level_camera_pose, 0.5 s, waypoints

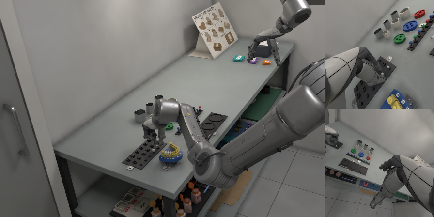R 359 535 1306, 0 100 0, -72 0 70, 104, tips 9 -10 133, 25 112 135, 7 113 135, -11 113 131. L -86 811 1184, 0 100 0, 59 0 -81, 6, tips 16 -34 135, 17 -66 135, 7 -47 80, -10 -43 71. Base. Camera 843, -4 48 88, 100 8 0
R590634576500600500428500570104t500500500i500500500m500500500r500500500 L478703546500600500559500419006t500500500i500500500m500500500r500500500 B500500500

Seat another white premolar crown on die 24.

L478704546500600500559500419006i499500500
